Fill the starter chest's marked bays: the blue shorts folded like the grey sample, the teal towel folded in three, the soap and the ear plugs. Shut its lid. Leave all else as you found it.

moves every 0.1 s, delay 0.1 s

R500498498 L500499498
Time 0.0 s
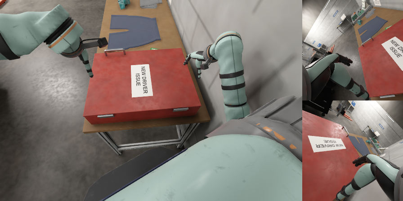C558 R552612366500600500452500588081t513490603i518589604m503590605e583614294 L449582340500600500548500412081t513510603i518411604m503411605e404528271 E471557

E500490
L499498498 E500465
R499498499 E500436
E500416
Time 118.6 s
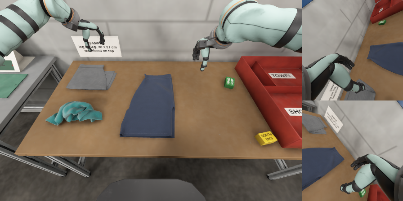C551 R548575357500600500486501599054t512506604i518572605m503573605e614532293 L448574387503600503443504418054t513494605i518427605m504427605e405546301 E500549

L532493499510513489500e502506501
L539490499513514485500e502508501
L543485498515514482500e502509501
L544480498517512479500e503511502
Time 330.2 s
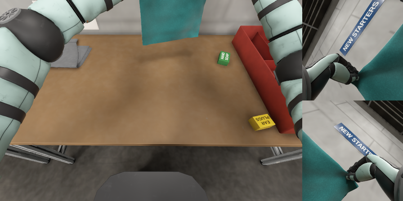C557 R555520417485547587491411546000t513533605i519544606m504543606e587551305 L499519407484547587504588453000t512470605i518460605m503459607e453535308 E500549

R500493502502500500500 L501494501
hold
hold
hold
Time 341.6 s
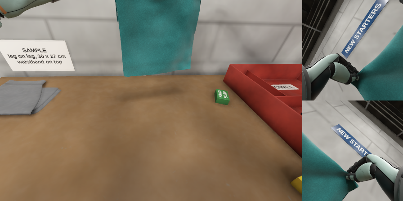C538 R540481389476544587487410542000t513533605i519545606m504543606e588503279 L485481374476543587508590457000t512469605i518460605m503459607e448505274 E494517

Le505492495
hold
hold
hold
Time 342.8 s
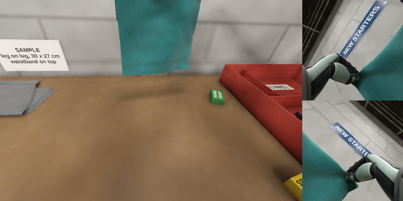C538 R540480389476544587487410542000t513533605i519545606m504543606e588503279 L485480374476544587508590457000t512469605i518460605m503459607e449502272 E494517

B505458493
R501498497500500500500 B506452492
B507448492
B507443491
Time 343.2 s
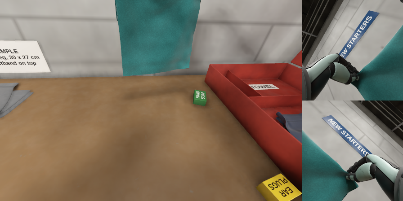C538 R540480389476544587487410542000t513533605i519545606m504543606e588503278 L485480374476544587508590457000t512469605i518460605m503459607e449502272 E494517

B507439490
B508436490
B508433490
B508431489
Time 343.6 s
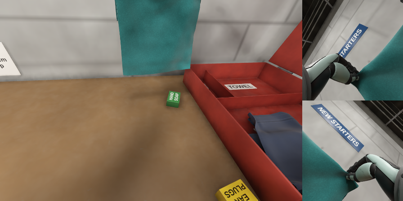C538 R540480389476544587487410542000t513533605i519545606m504543606e588502278 L485480374476544587508590457000t512469605i518460605m503459607e449502271 E494517

B509430489
B509430489
B508431489
B508433489
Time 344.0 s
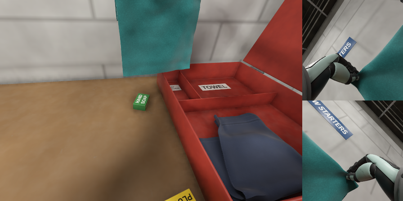C538 R540481389476544586487410542000t513533605i519545606m504543606e587502278 L485480374476544587508590457000t512469605i518460605m503459606e448502271 E494517

B508434490
B508436490
B507440490
B507445491
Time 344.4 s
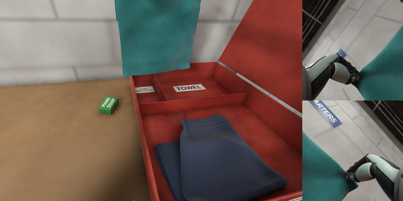C538 R540481389476544587487410542000t513533605i519545606m504543606e587502278 L485480374476544587508590457000t512469605i518460605m503459606e448502271 E494517

Li496526483 B506450493
B505455493
B505461494
B504468495
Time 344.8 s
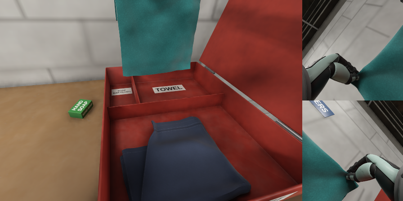C538 R540480389476544587487410542000t513533605i519545606m504543606e587502278 L485480374476544587508590457000t512469605i518460605m503459606e447502271 E494517

B503474496
B503481497
B502488498
hold
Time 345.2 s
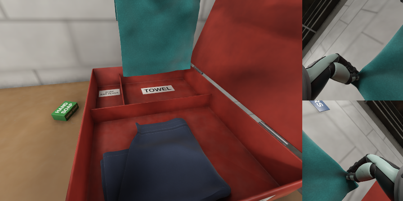C538 R540481389476544587487410542000t513533605i519545606m504543606e586502278 L485480374476544587508590457000t512469605i518460605m503459606e447502271 E494517

hold
hold
hold
hold
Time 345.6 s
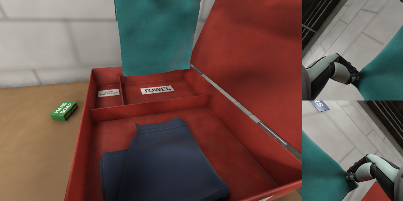C538 R540480389476544587487410542000t513533605i519545606m504543606e588503278 L485480374476544587508590457000t512469605i518460605m503459606e449502272 E494517

hold
hold
hold
hold
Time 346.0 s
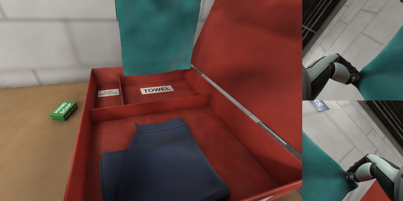C538 R540480389476544587487410542000t513533605i519545606m504543606e587503278 L485480374476544587508590457000t512469605i518460605m503459606e449502271 E494517

hold
hold
hold
hold
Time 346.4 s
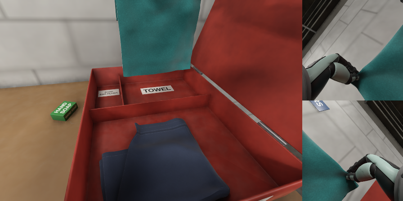C538 R540480389476544587487410542000t513533605i519545606m504543606e587503278 L485480374476544587508590457000t512469605i518460605m503459606e449502271 E494517

hold
hold
hold
hold
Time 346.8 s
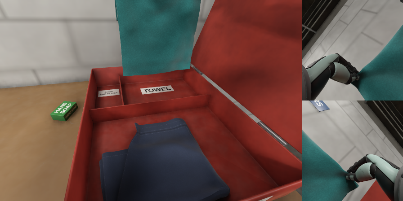C538 R540480389476544587487410542000t513533605i519545606m504543606e587503278 L485480374476544587508590457000t512469605i518460605m503459606e449502271 E494517

hold
hold
Le502507505
Le499515509
Le500518512
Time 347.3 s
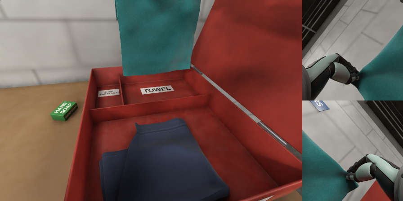C538 R540480389476544587487410542000t513533605i519545606m504543606e587502278 L485480374476544587508590457000t512469605i518460605m503459606e448505273 E494517

Le501520512
L499499498e503520512
Le504521511
R499499499 L499499499e506518509
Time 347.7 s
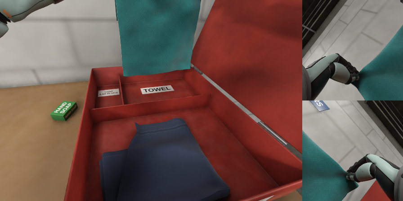C538 R540480389476544587487410542000t513533605i519545606m504543606e587502278 L485480374476544586508590456000t512469605i518460605m503459606e448510276 E494517

R499501502 L498501502e507512506
R499502505501500500500 L499503505501500500500e507506503
R499503507 L499504507502500500500
R499505509501500500500 L499505509
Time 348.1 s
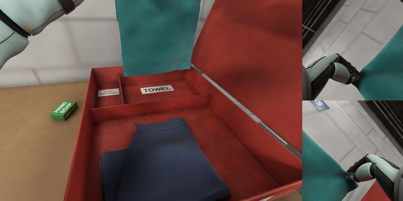C538 R540482391476543587487410542000t513533605i519545606m504543606e586504280 L485481376476544587508590457000t512469605i518460605m503459606e450516279 E494517

R499506510 L499507510501500500500
R499508511502500500500 L499508511501500500500
R499508511 L498508510502500500500
R498508510 L499508509
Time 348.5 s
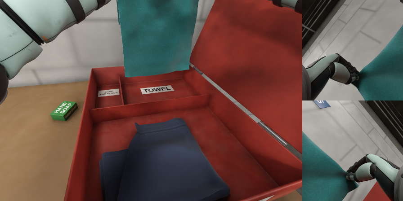C538 R540485397476542587487409540000t513533605i519545606m504543606e582509284 L485485382476542587508591458000t512469605i518460605m503459606e454518280 E494517

R497507508502501500500 L497508509
R497508508 L497509508501500500500
R497509509 L496510507
R496509508 L496510507
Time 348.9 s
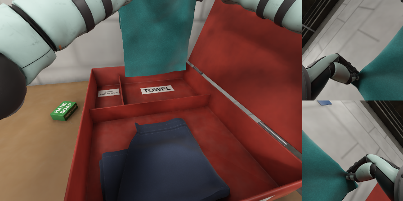C538 R539489402476541588487409539000t513533605i519545606m504543606e577513288 L484490387476541588508591460000t512469605i518460605m503459606e458520280 E494517

R496510508 L495510507
R496510507 L496510507
R496511506 L496511507
R497512506 L496512505
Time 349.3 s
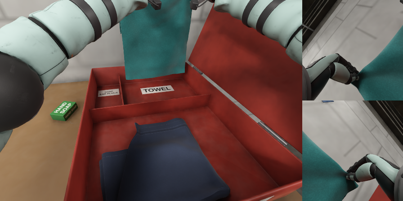C538 R538495407476541588487409539000t513533605i519545606m504543606e570518291 L483495392476541588508591460000t512469605i518460605m503459606e466522279 E494517

R497512505 L496512502
R497512503 L495512500501500500500
R497512501 L495513500
R497514499 L496513499
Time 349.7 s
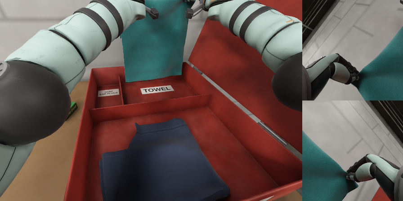C538 R537500411476541588487409539000t513533605i519545606m504543606e562523293 L482500395476540588507592460000t512469605i518460605m503459606e469525279 E494517

R498515498e502514504 L498514499
R500515496e514514505 L498514498499500500500
R500516495499500500500e518516504 L499517498e486506506
R501511493498500500500e519514502 L499512494498500499500
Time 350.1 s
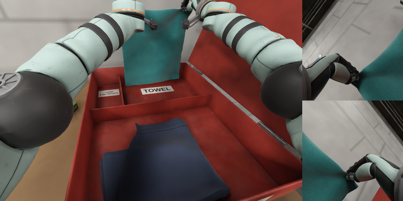C538 R536507412476541588487409539000t513533605i519545606m504543606e565527295 L482507397476541588507591460000t512469605i518460605m503459606e469528281 E494517

R500512488497500499500 L498514488496500499500
R501509484497500499500 L500510485496500499500
R502508483497499499500 L501508485496500499500
R503508485496499499500 L502507485496500499500
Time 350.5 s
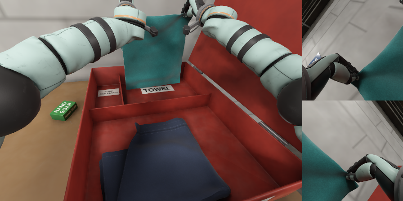C538 R538513408478545586486411543000t513533605i519545606m504543606e580534294 L483513393476545586509589456000t512469605i518460605m503459606e453526282 E494517

R502507487495500499500 L502507487495500498500
R501507488495500499500 L501507488494500498500
R501507488495499499500 L501505488494500498500
R501506488494499499500 L501504488495500499500
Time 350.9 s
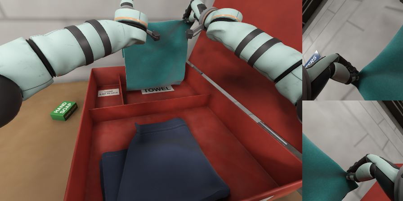C538 R539517404478551583485414549000t513533605i519545606m504543606e587534292 L484517388477552582511585449000t512469605i518460605m503459606e448526283 E494517

R501504488494500498500 L501504489495500499500
R501504489494500498500 L501504489494500498500
R501504490494500499500 L501504490494500498500
R501504491494500499500 L501504491494500499500e500498499
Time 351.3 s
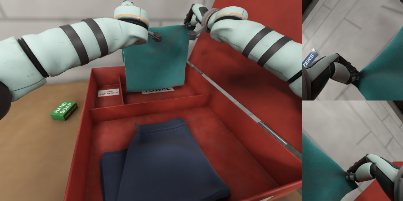C538 R540520399479559578483419557000t513533605i519544606m504543606e591531290 L485520384479559578513581442000t512469605i518460605m503459606e445526283 E494517

R503504491494500498500 L503504492494500499500
R505504492495500498500 L504503492495500499500
R503499499501500501500 L504498499501500501500
R504497501
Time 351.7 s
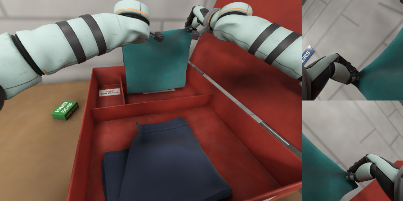C538 R541521397481565574481424562000t513533605i519544606m504543606e594530290 L486522382480565574514576437000t512469605i518460605m503459606e446525282 E494517

hold
hold
hold
R502499499
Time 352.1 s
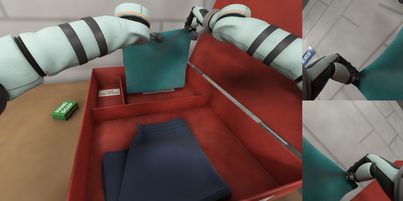C538 R540521398480563575482422560000t513533605i519544606m504543606e593530290 L486522383479563575513578438000t512469605i518460605m503459606e446525283 E494517

R499498498
R496498497 L502498499
R495498498
R496498499
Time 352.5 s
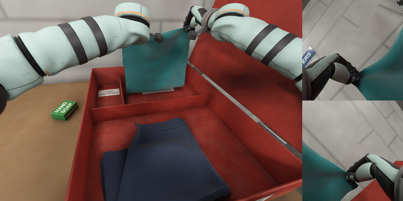C538 R538521397480563575482422560000t513533605i519544606m504543606e591530291 L485522383479563575513578438000t512469605i518460605m503459606e445525283 E494517

R501499499
hold
hold
hold
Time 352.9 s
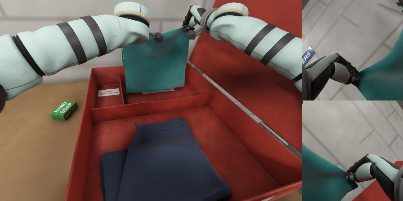C538 R538521397480563575482422560000t513533605i519544606m504543606e592530290 L485522383479563575513578438000t512469605i518460605m503459606e445525282 E494517

hold
hold
hold
hold
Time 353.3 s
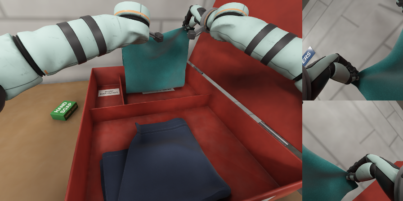C538 R538521397480563575482422560000t513533605i519544606m504543606e592530290 L485521382479563575513578438000t512469605i518460605m503459606e445525282 E494517

hold
hold
hold
hold
R502498498498500500500 L501498498498500499500
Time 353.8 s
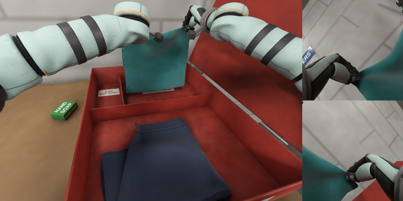C538 R538521397480563575482422560000t513533605i519544606m504543606e592530290 L485521382479563575513578438000t512469605i518460605m503459606e445525282 E494517

R502498498497500499500 L501498498496500499500
R500499497495500499500 L501498498495500499500
R499500498493500498500 L499499498494500498500
R499499498492500498500 L498499498493500497500
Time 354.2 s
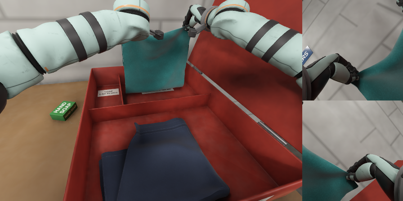C538 R538521397481568571481427565000t513533605i519544606m504543606e589527290 L485522383480568571514574434000t512469605i518460605m503459606e446524282 E494517

R500499498492500498500 L499499497492500497500
R501499497492500498500 L500499497492500498500
R501499497492500498500 L501499497492500498500
R501499497492500497500 L501500496492500498500
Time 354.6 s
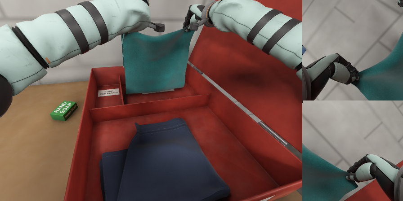C538 R539522397483577562479436574000t513533605i519544606m504543606e586524290 L486522382483576562517564425000t512469605i518460605m503459606e450523282 E494517

R503500496491500497500 L501501494492500498500
R504501495491500498500 L501502494492500498500
R504502495492500498500 L502502493492500498500
R505502495492500497500 L501503492492500497500
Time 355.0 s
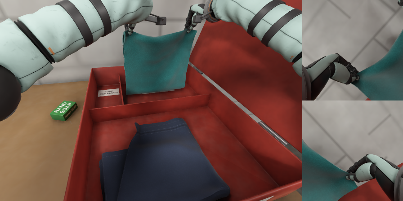C538 R541523396486585551476447581000t513533606i519544606m504543606e582523291 L487524381486584552519554418000t512469605i518460605m503459606e454522281 E494517

R504503493492500497500 L501504492492500497500
R501505491492500498500 L500505491492500498500
R501505491491500498500 L501506489492500498500
R501506490491500497500 L501507489492500498500
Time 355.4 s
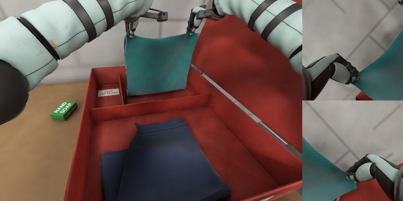C538 R542526393489591540475458587000t513533606i519544606m504543606e579522291 L488526377489590542520543412000t512469605i518460605m503459607e455521281 E494517

R501508488492500497500 L500509489492500498500
R502508488492500498500 L501509488492500498500
R502509487491500498500 L501509487492500498500
R502509487491500497500e495498499 L501510488491500498500
